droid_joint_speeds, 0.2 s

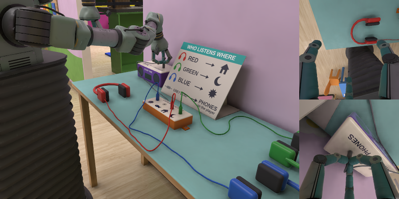R joints 75 19 -54 49 81 -104 -27, 731 -247 852, 33 -6 -94, 15 99 0, 3, tips 0 -11 132, 6 5 131, -8 6 133. L joints 104 10 -84 96 -116 119 -43, 441 -21 997, 0 0 -100, 0 -100 0, 142, tips 0 82 147, 71 -41 147, -71 -41 147. Torso joints 281. Camera -374 -880 1196, 77 50 -40, 55 -84 0

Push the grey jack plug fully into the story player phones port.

[0.01, 0.00, 0.00, -0.02, 0.00, 0.00, -0.02, 1.00, 0.000, 0.000, 0.000, 0.000, 0.000, 0.000, 0.000, 0.000, 0.000, 0.00, 0.00, 0.00, 0.00, 0.00, 0.00, 0.00, 0.00, 0.000, 0.000, 0.000, 0.000, 0.000, 0.000, 0.000, 0.000, 0.000, 0.000]
